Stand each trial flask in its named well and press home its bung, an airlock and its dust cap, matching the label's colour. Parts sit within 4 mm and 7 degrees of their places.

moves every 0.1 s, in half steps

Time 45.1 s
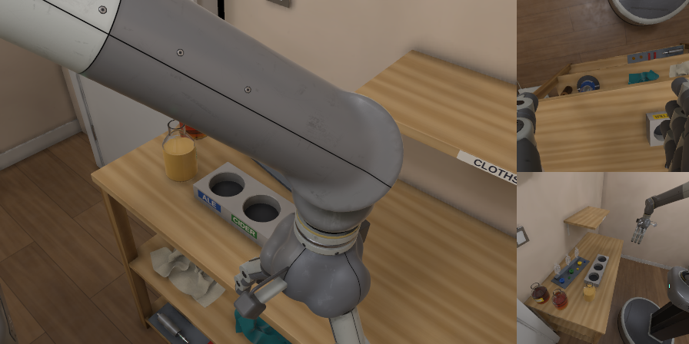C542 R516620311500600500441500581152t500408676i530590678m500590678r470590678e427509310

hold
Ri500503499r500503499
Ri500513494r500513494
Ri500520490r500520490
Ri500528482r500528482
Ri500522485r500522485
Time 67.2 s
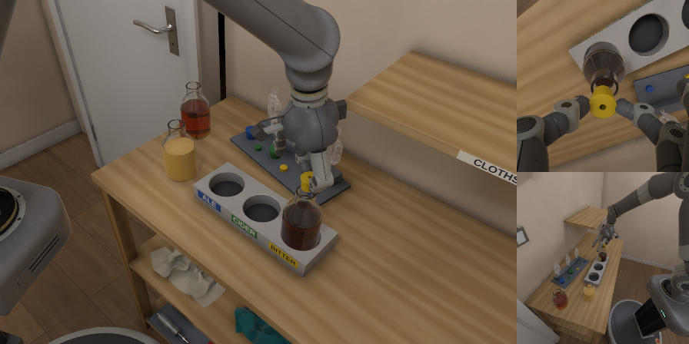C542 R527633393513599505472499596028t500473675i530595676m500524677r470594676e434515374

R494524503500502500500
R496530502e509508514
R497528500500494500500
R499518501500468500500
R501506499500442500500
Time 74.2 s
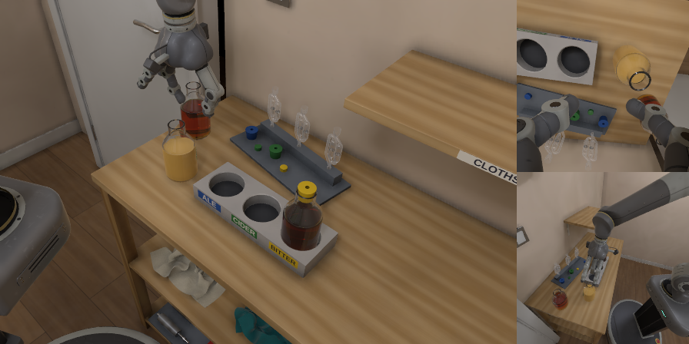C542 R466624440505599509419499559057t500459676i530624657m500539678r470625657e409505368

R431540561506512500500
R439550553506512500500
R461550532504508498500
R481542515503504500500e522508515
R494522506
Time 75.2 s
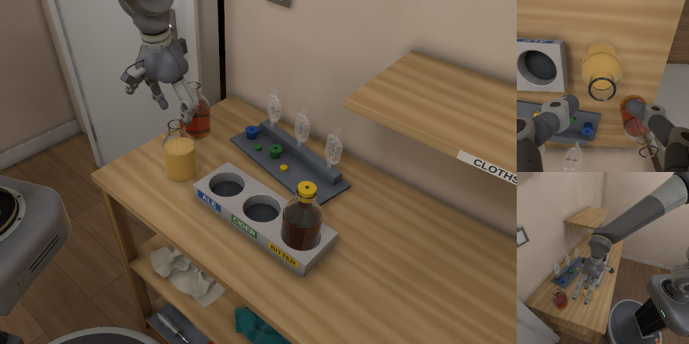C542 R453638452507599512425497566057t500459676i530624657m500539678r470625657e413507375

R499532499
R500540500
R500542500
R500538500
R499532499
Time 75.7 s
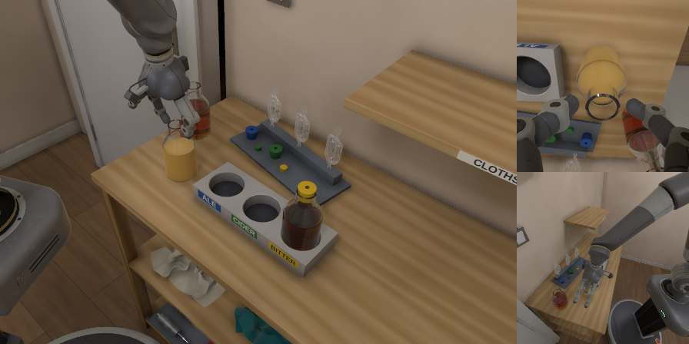C542 R453648452507599512425497566057t500459676i530624657m500539678r470625657e418510380

R499516499501500499500
R500504500
hold
hold
Rt500504500m500496500
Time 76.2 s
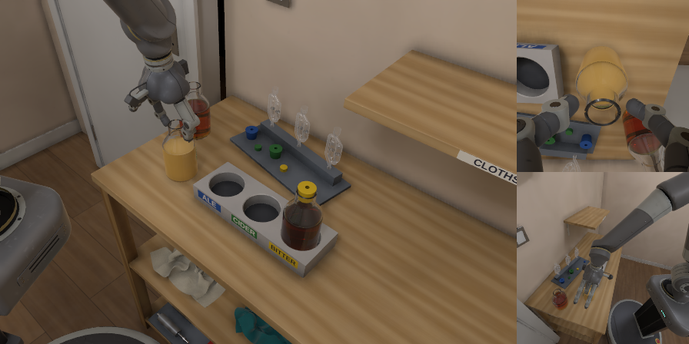C542 R453650452507599512425497566057t500459676i530624657m500539678r470625657e419510381

Rt500505500m500495500
Rt500505500m500495500
Rt500505500m500495500
Rt500505500m500495500
Rt500506500m500495500
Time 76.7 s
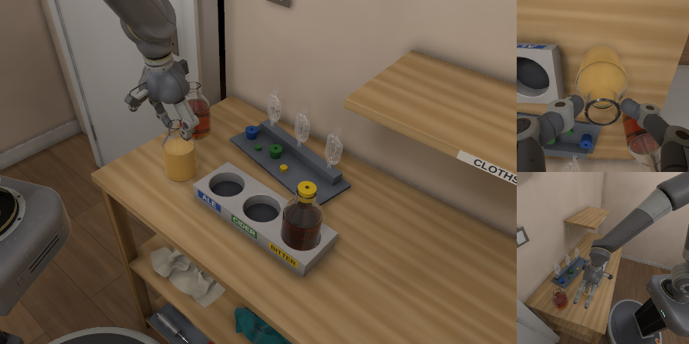C542 R453649452507599512425497566043t500465676i530624657m500532678r470625657e419510381

Rt500506500m500495500
Rt500506500m500495500
Rt500505498m500493498r500499501
Rt500514495i500494505m500480493r500494505
Rt500523491i500493506m500467486r500493506
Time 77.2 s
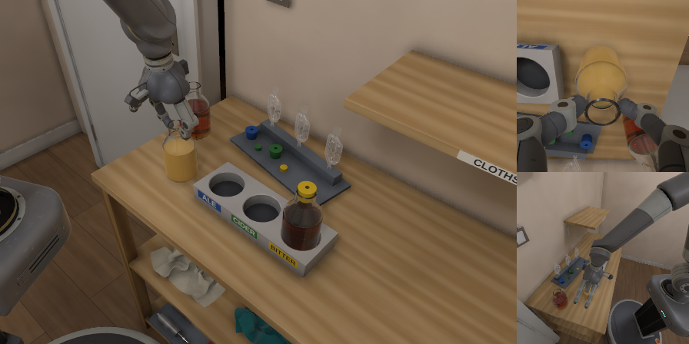C542 R453650452507599512425497566037t500468676i530622659m500529678r470622659e419510381

Rt500526490i500492506m500464484r500492506
R500496500i500492506m500464485r500492506
R500482500t500525491i500492506r500492506
R501462499i500492505m500463484r500492505
R512442490i500492505r500492505
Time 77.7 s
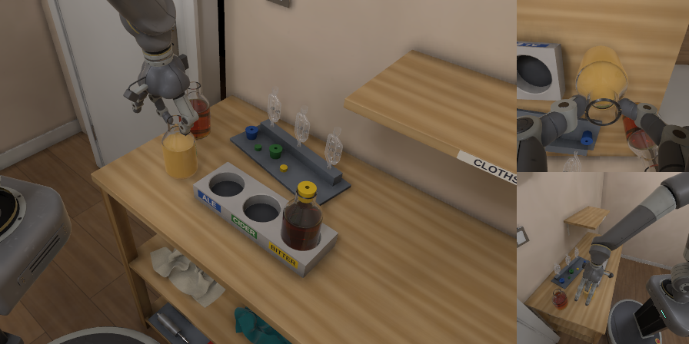C542 R453645451507599512425497566036t500469675i530610668m500528677r470610668e417509379

R529428478i500492505r500492505
R549428463i500492505r500492505
R562432452i500492505r500492505
R572440447i500492504r500491504
R576448443
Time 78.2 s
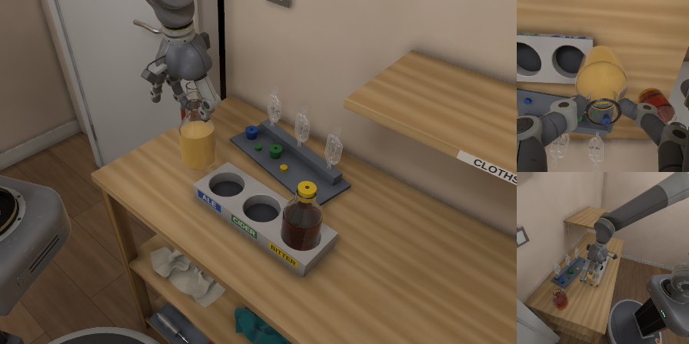C542 R469628440507599513425497566036t500469675i530598675m500528677r470598675e410506369

R580458438
R582468437i500497501r500498501
R583480436
R583492436
R580508436
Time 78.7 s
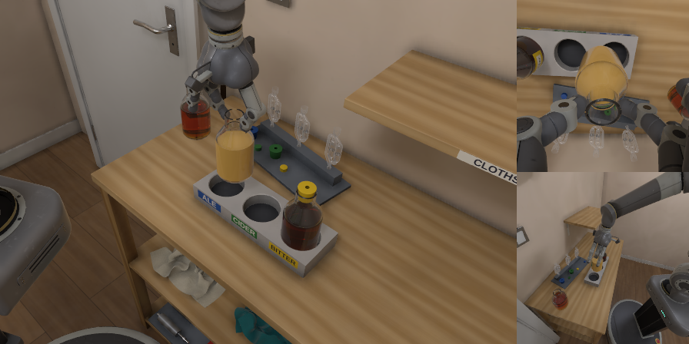C542 R492623423507599513425497566036t500469675i530594676m500528677r470594676e414506365

R578522438
R564534450500500500500
R546540463
R526538478
R511530488
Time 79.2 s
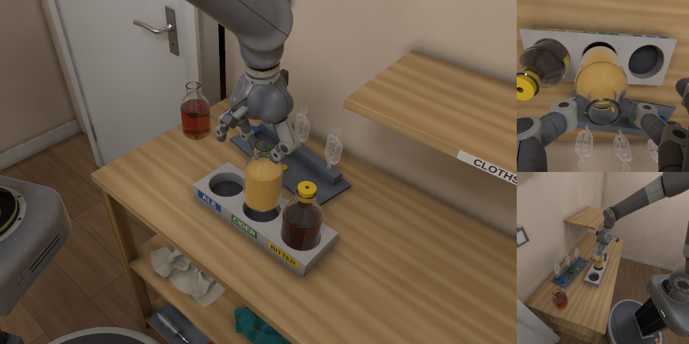C542 R505633412506599513425496566036t500469675i530594676m500528677r470594676e427510365

R501514496
hold
hold
hold
hold
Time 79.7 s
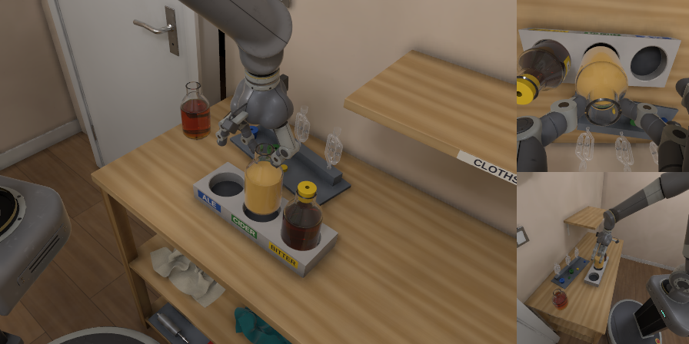C542 R505635412507599513425497566036t500469675i530594676m500528677r470594676e428511366

R500512500
R501526499
R501536499
R499536499
R497528500
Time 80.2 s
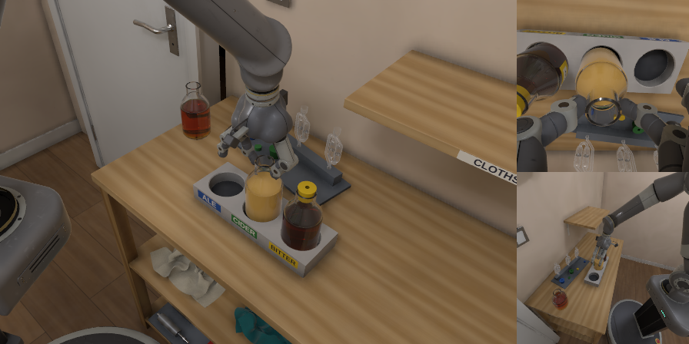C542 R506643412507599513425497566036t500469675i530594676m500528677r470594676e433513367

R499518499
R499508499
hold
hold
hold
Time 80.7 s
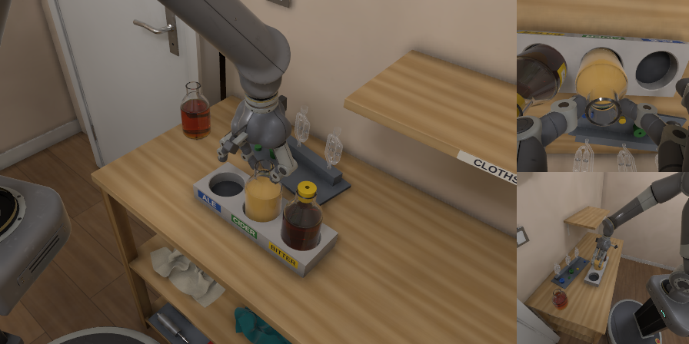C542 R506646412507599513425497566036t500469675i530594676m500528677r470594676e434514367

hold
R500500500t500512497m500480494
Rt500501500m500499500
R497498500t500498500m500501500
Rt500498500m500502500
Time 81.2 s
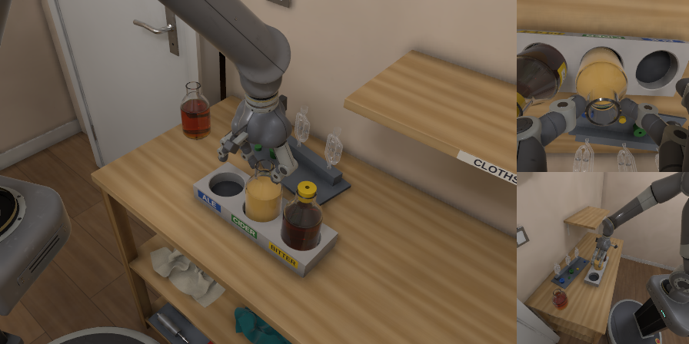C542 R506646412507599513425497566040t500467676i530594676m500530678r470594676e434514367

Rt500497500m500503500
Rt500495500i500509496m500506500r500509496
R500500500t500495500i500519490r500519490
Rt500495500i500520489r500520489
Rt500498500i500517489r500517489
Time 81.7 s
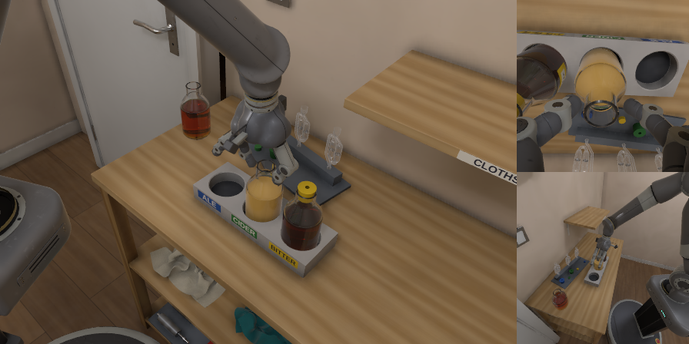C542 R505646412507599513425497566051t500461676i530613667m500536678r470613667e434514367

Ri500512490r500512490
R500490500i500509493r500508493
R500474500i500506495r500506494
R502454507i500504497
R505438518
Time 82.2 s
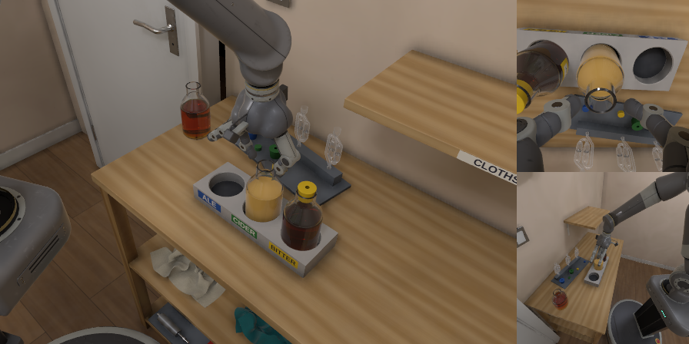C542 R506639413507599513425497566052t500461676i530624657m500536678r470623657e431512367

R510440542500500500500r500502499
R516456570
R521482591501500499500
R522506598501498499500e541526536
R518524594500498497500e546532538
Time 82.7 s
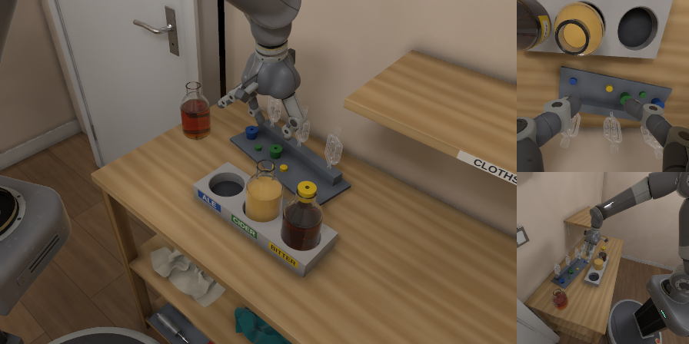C542 R511632434508599513425497566052t500461676i530625657m500536678r470625657e435515373

R517538590501498496500e545536545
R514550587e541540550
R514560582503498497500e540544551
R512568575503498497500
R510572570504498496500
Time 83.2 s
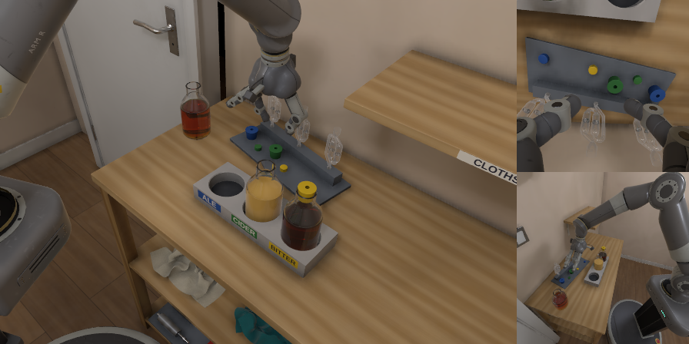C542 R514646455509599514424498564052t500461676i530625657m500536678r470625657e446527387

R507576565
R507576556501498496500
R505568544
R502554527503498497500
R500534511
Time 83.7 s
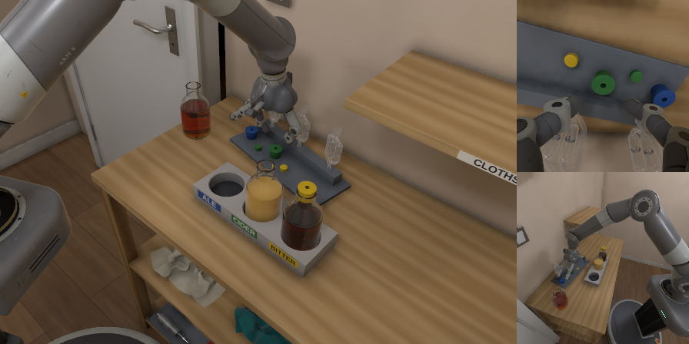C542 R515665469511598515423499563052t500461676i530625657m500536678r470625657e453540399

R502512504
hold
hold
hold
R501516499
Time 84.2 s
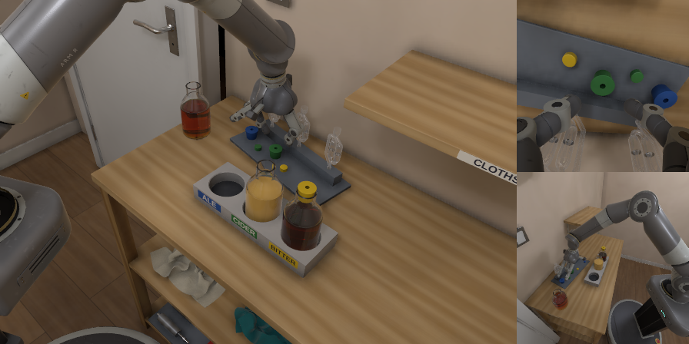C542 R515666470511598516422499563052t500461676i530625657m500536678r470625657e454540399

R499532499
R499538499
R500536500
R500532500
R500528500
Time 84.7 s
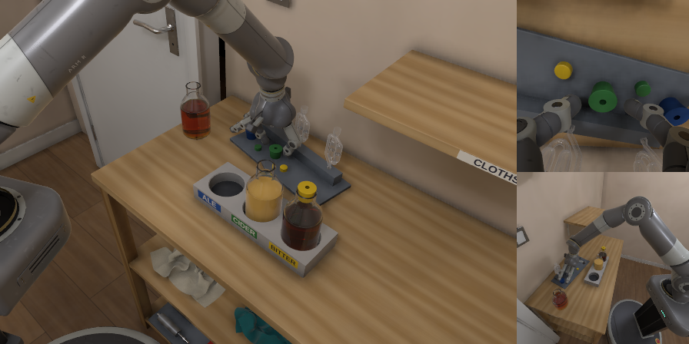C542 R515676470511598516422499563052t500461676i530625657m500536678r470625657e456545401

R500518500
hold
hold
Rt500504500m500496500
Rt500505500m500495500
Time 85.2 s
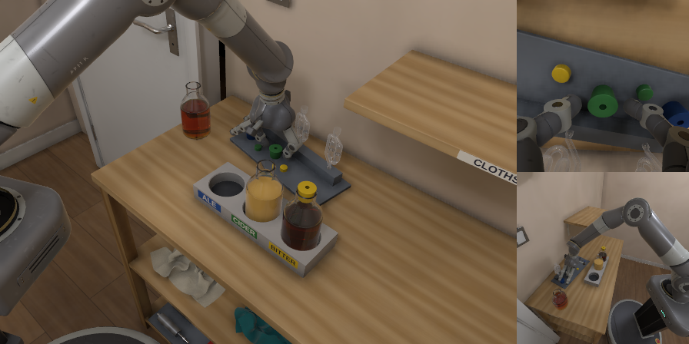C542 R515677470511598516422499563049t500462676i530625657m500535678r470625657e457546402

Rt500505500m500495500
Rt500505500m500495500
Rt500505500m500495500
Rt500505500m500495500
Rt500505500m500495500
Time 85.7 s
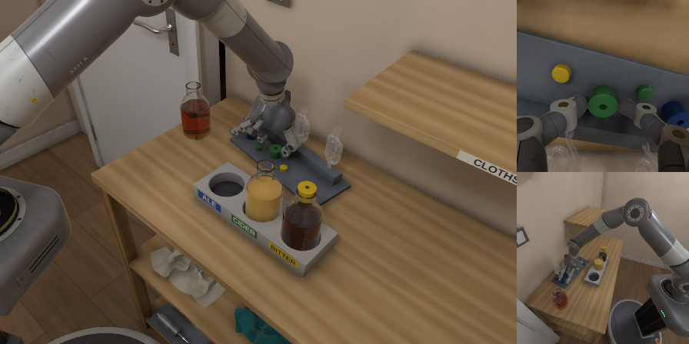C542 R515677470511598516422499563035t500469676i530625657m500528678r470625657e457546402

Rt500505500m500495500
Rt500501500m500499500
Rt500505498i500499501m500491497r500498502
Rt500510497i500495504m500483494r500494505
Rt500514495i500491508m500478492r500491508
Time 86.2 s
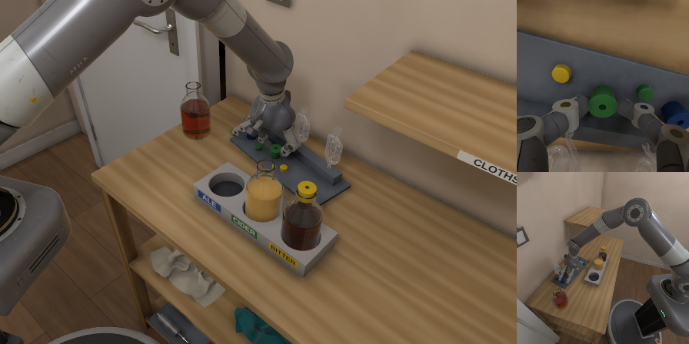C542 R515677470511598516422499563030t500472676i530621660m500525677r470621660e457546402

R500496500r500492507
R500480500t500514496i500492506m500479493r500492506
R500460497t500514496i500492506r500492506
R498436484i500492506r500494504
R496420469i500492505r500498501
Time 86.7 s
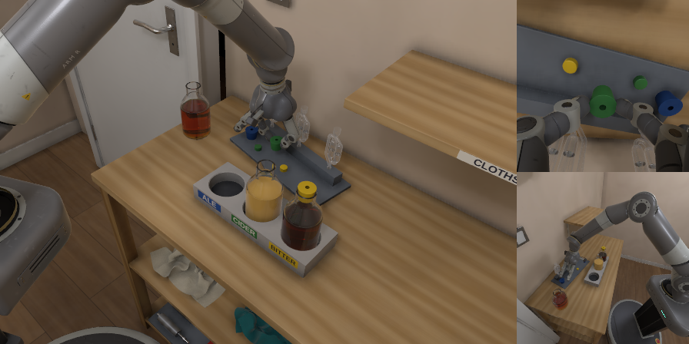C542 R515667467512598516422499563027t500473675i530610669m500524677r470607671e455541399

R493412455500498500500i500496502
R493412446
R493414438499498501500i500496502r500504498
R491418434i500494503
R490422430499496501500i500493504
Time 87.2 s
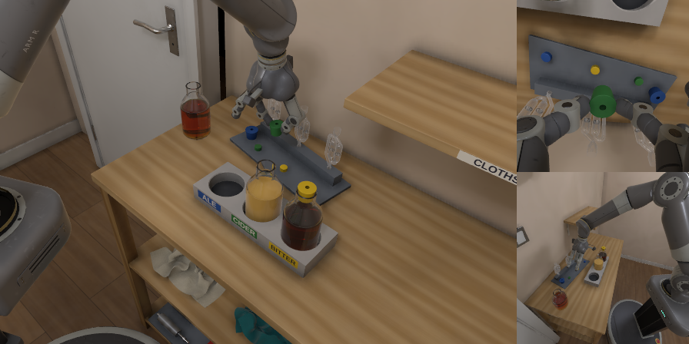C542 R513643451512598516421499561027t500474675i530602673m500524677r470607671e445525384

R488426425
R487432421499496501500i500495502r500499500
R486440415499496501500
R482452409500496503500r500497501
R480466404500496503500i500498501r500495503
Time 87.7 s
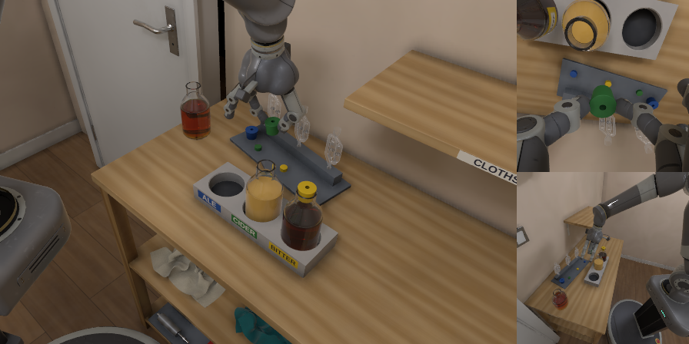C542 R509627428511598517419499558027t500474675i530596676m500524677r470605672e432513369

R479494406499496501500r500494503
R481520416499496501500r500494503
R486534442
R494534469499498501500r500496502
R497524489
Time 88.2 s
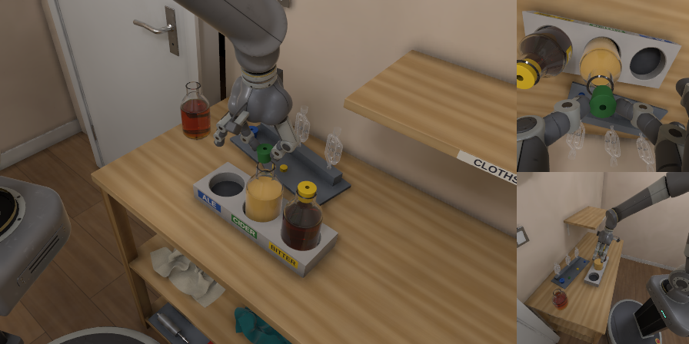C542 R505633412509598517417498556027t500474675i530595676m500524677r470598675e426509362

hold
hold
hold
R504512501
R507526501
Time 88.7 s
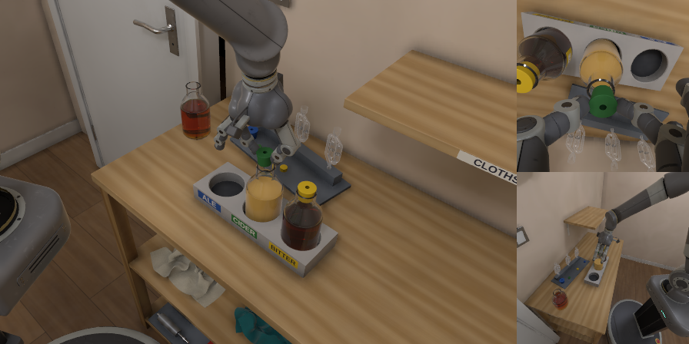C542 R506635412509598516417499556028t500473675i530595676m500525678r470596676e428510362

R506530500
R501526499500506500500
R500516500501532499500
R497508503500558500500
R499504501499570499500
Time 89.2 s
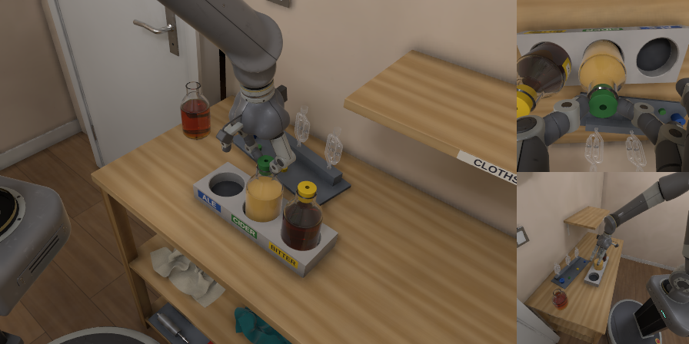C542 R506640412514598513437499578029t500473675i530595676m500525678r470596676e429511365

R499502501499572499500
R499502501500574500500
R500502503500574500500
R500504503500574500500
R501504501499568499500
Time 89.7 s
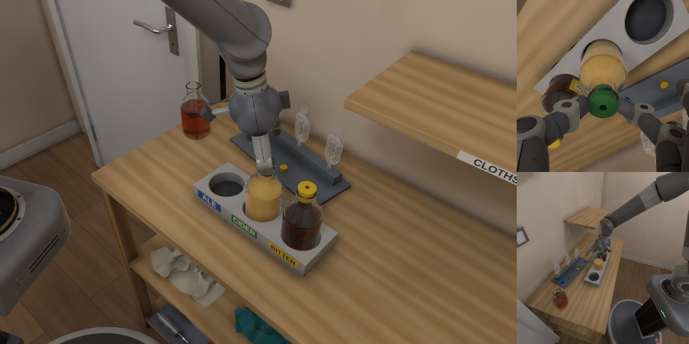C542 R506640413519598501500498600029t500473675i530595676m500526678r470596676e426511373

R501498499499544499500
R501492499500514500500
R501492499500484500500
R500496497500466500500
R499504499500474500500
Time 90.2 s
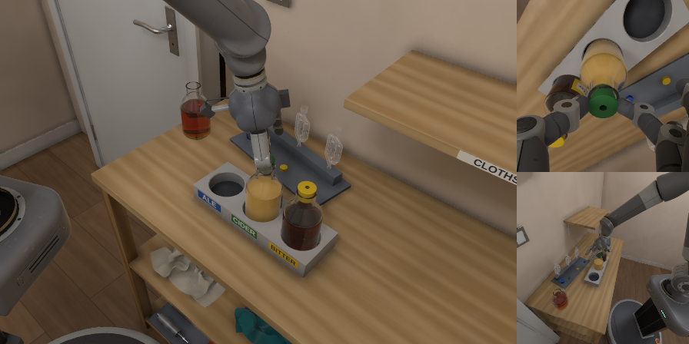C542 R506639412520598502497499600029t500473675i530595676m500525678r470596676e425511374

R501508499
hold
hold
hold
Rt500507498m500488496
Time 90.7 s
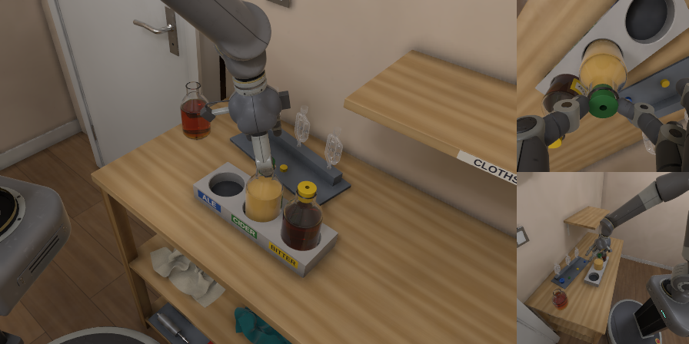C542 R506640412520598502496499600029t500473675i530595676m500525678r470596676e425511374

Rt500499500m500499500
Rt500498500m500501500
Rt500497500m500502500
Rt500496500m500503500
Rt500493500i500509496m500507500r500508496
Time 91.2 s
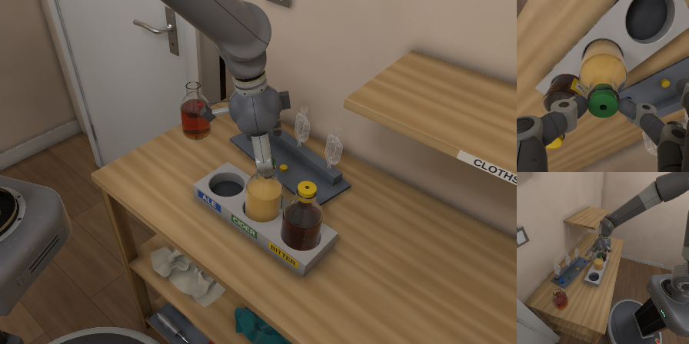C542 R506640412520598502496499600037t500469676i530595676m500529679r470596676e425511374

Rt500495500i500517491r500517490
Ri500523486m500504499r500517490
Ri500519487r500516489
Ri500511492r500514490
R499490501i500507494r500510492
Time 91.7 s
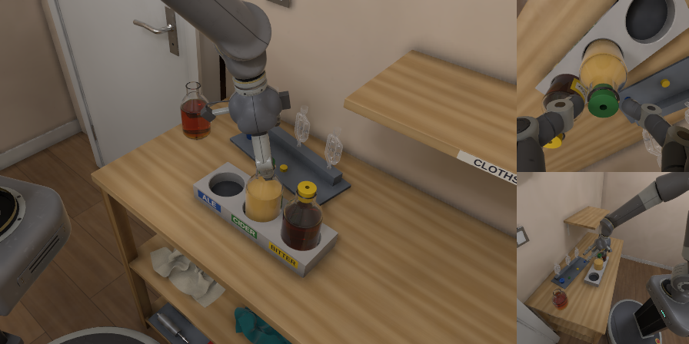C542 R506640412520598502496499600046t500465676i530620662m500534678r470617663e425511374

R500470503i500505496r500507494
R502464513499500507500
R502480530498500520500i500502498
R504498540496500527500i500502498
R502504538498500526500
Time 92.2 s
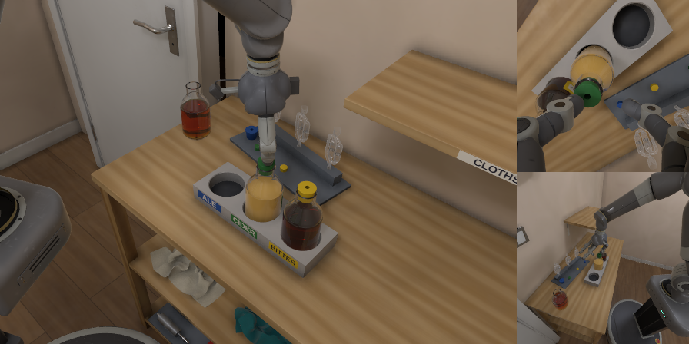C542 R507635419505600500496500600046t500465676i530622659m500534678r470624657e429513376

R501508525499500516500
R500516511
R500524503500500503500
R500532500501500501500
R499534501
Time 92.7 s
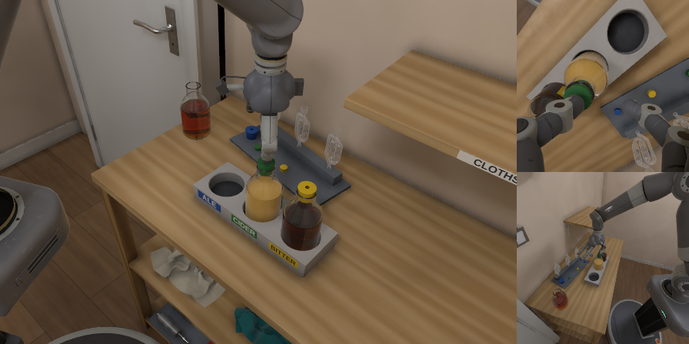C542 R506637421501600498496502600045t500465674i530622659m500534678r470624657e434516379

R499532501t500499502
R499524501
R499508501
R499488501t500498503
R500464500
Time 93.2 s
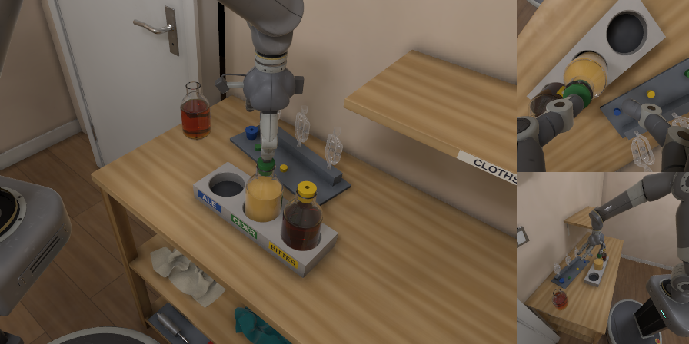C542 R506635422500600499496501600047t500464677i530622659m500534678r470624657e434516379

R500448497t500500501
R500456497t500501499
R500476500
R501490501
hold
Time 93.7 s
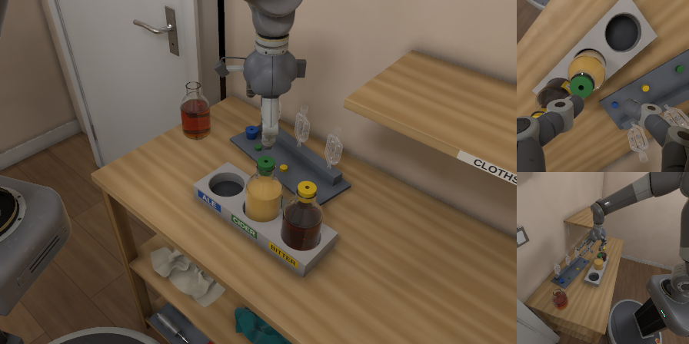C542 R506627421500600500496500600046t500465676i530622659m500534678r470624657e430514376

hold
hold
R489500517500494500500t500494500m500506501
R477498539501488499500
R465496560501480496500m500505500
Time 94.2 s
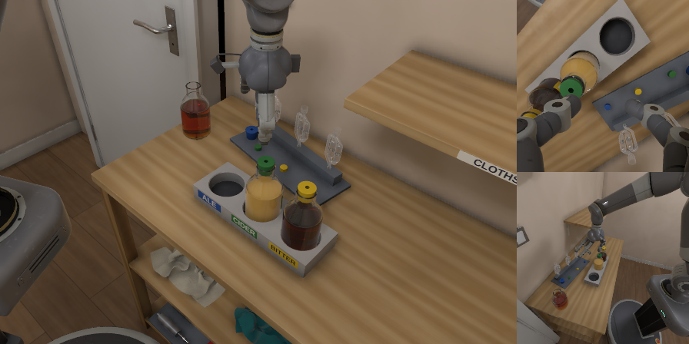C542 R504627425500600501492499600053t500461676i530622659m500538678r470624657e429513377

R455492573501476496500
R450490582503474497500
R450488585504472496500
R450488585504472496500
R447488585504472496500
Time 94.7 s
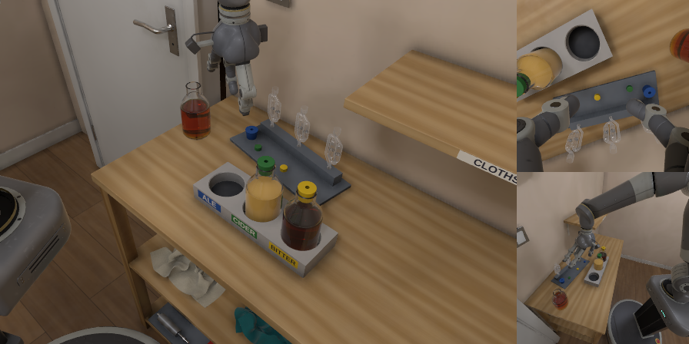C542 R489624449504600504464498593057t500459676i530622659m500540678r470624657e425513381

R447492585504472496500
R447494585503472497500
R448498583503474497500
R447502585504476496500
R446506584504476496500
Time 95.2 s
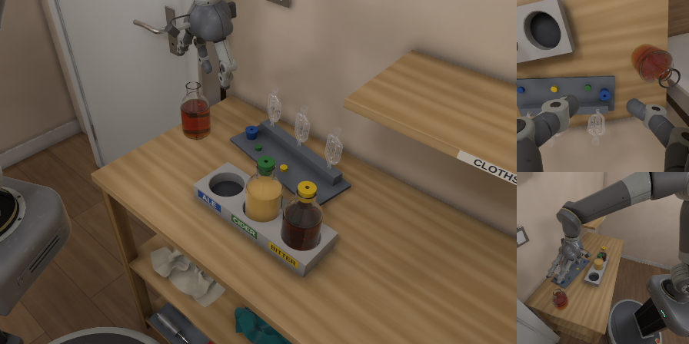C542 R475623473507599508442497581057t500459676i530622659m500540678r470624657e423515389

R446510584503478497500
R447520579503480497500
R447528576504480498500
R451538569504482498500
R461544559503486497500
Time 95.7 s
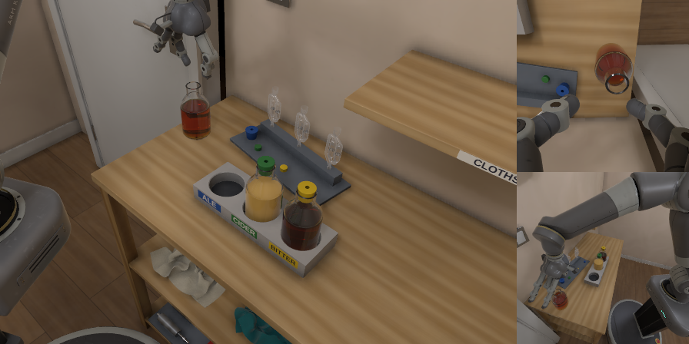C542 R460631493507599511428497569057t500459676i530622659m500540678r470624657e424521400

R474544539503490497500
R488538519
R496520504503498500500
hold
hold
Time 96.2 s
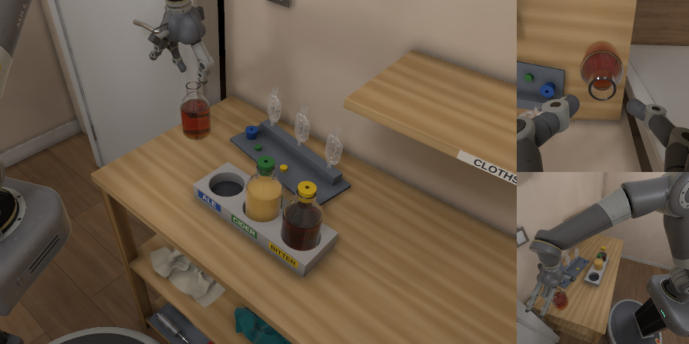C542 R458637498508599512425497567057t500459676i530622659m500540678r470624657e424524405

hold
hold
R500518500
R499534499
R499544499
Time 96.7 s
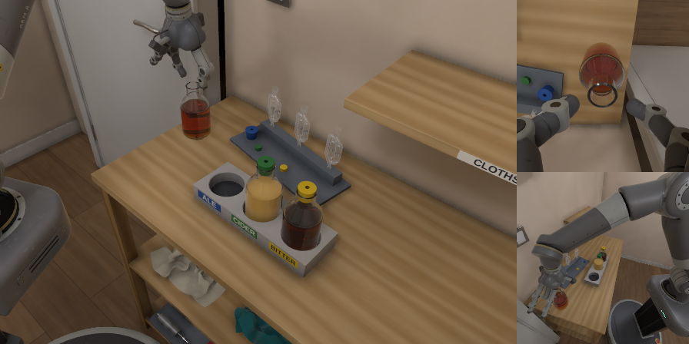C542 R458642497507599512426497567057t500459676i530622659m500540678r470624657e425525406

R500540500
R501536499
R501532499
R500518500
hold
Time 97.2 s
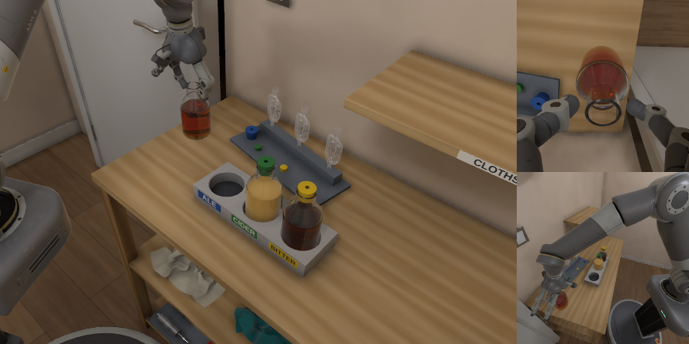C542 R458650497507599512426497567057t500459676i530622659m500540678r470624657e427528409

hold
hold
Rt500504500i500502498m500496500
Rt500505500m500495500
Rt500505500
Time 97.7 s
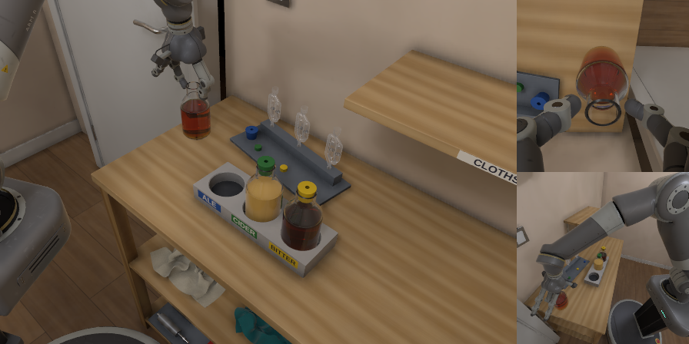C542 R458650497508599513426497567051t500462676i530622660m500536678r470624657e427528409

Rt500505500m500495500
Rt500505500m500495500
Rt500505500m500495500
Rt500505500m500495500
Rt500505500m500496500
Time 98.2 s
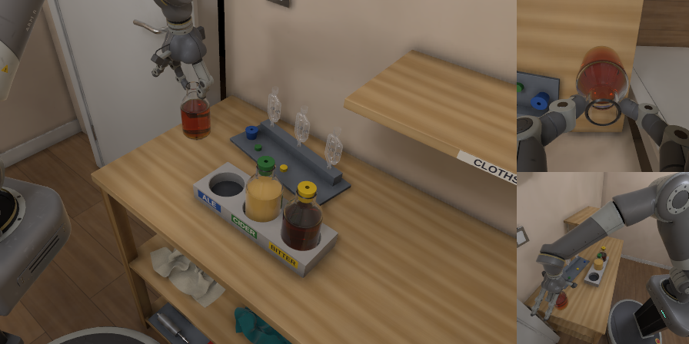C542 R458650497508599513426497567039t500468676i530622660m500531678r470624657e427528409

Rt500501500m500499500
Rt500509497i500501499m500487496r500497502
Rt500518494i500498502m500474491r500493506
Rt500526490i500494505m500464484r500493506
R500498500i500492506m500465485r500492506
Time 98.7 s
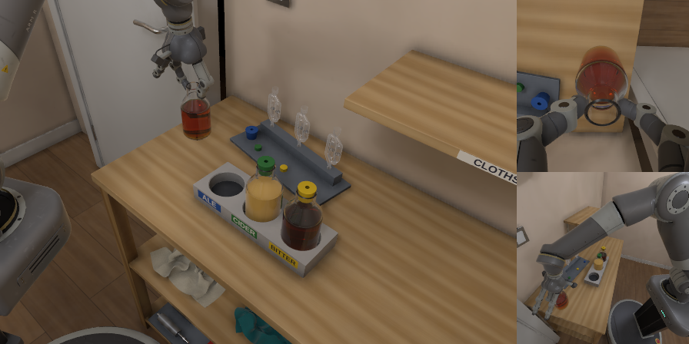C542 R458650497508599512426497567034t500470675i530618663m500527677r470618662e427528409

R500484500t500526491i500491506m500465485r500492506
R500466497t500525491i500493505r500492506
R507448487500500500500i500492505m500464485r500492505
R513436469i500492505r500492505
R523436447r500492505
